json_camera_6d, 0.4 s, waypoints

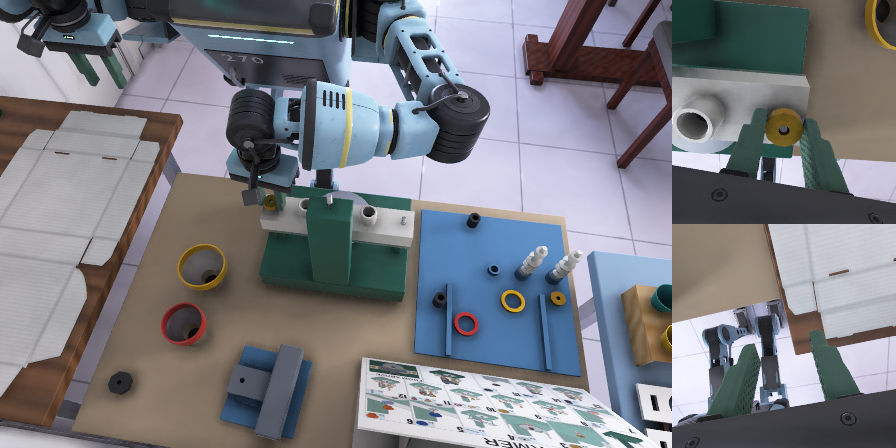R -423 -267 797, 1 50 87, -99 -12 8, 43. L -122 -44 815, 1 52 86, -96 -25 16, 29. Base. Camera 871, -1 -51 -86
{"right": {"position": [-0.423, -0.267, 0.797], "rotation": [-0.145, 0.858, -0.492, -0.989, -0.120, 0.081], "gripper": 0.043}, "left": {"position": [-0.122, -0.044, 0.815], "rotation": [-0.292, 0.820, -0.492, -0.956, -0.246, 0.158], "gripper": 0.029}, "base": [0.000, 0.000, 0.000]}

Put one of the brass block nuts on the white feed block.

{"right": {"position": [-0.423, -0.267, 0.797], "rotation": [-0.145, 0.858, -0.492, -0.989, -0.120, 0.081], "gripper": 0.043}, "left": {"position": [-0.122, -0.041, 0.819], "rotation": [-0.291, 0.820, -0.493, -0.957, -0.245, 0.157], "gripper": 0.000}, "base": [0.000, 0.000, 0.000]}
